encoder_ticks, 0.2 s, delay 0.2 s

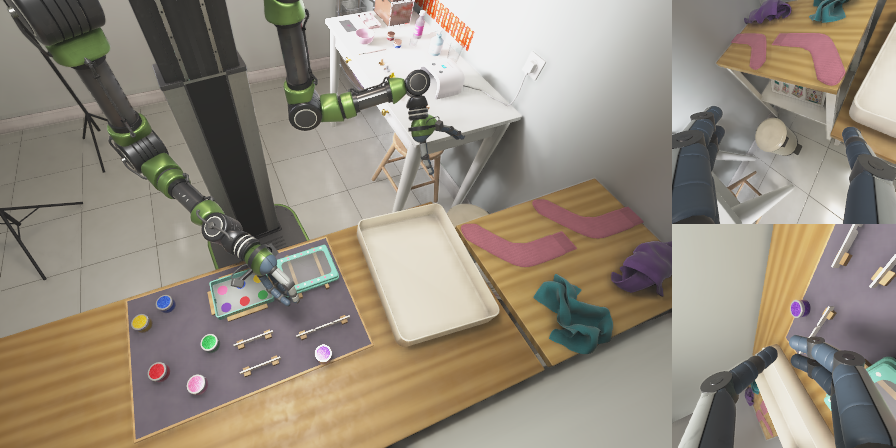R joints -21 -8 99 -65 6 -120, 588 -16 968, 75 30 -59, -51 -32 -80, 13, tips 0 -16 146, 12 14 147, -12 14 147. L joints 71 -2 109 43 -99 25, 353 615 971, 58 51 -64, 33 -86 -39, 126, tips 0 75 145, 12 -74 147, -12 -74 147. Torso joints 711. Base. Camera 894 -72 1751, -48 27 -84, 45 89 3
1814,1952,3179,1311,2115,684,13,0,-16,146,12,14,147,-12,14,147,2852,2022,3294,2536,921,2332,126,0,75,145,12,-74,147,-12,-74,147,711,0,0,2048

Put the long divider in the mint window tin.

1734,2065,3062,1525,1857,580,14,0,-16,145,12,15,147,-12,15,147,2853,2022,3294,2536,921,2331,126,0,75,145,12,-74,147,-12,-74,147,711,0,0,2048
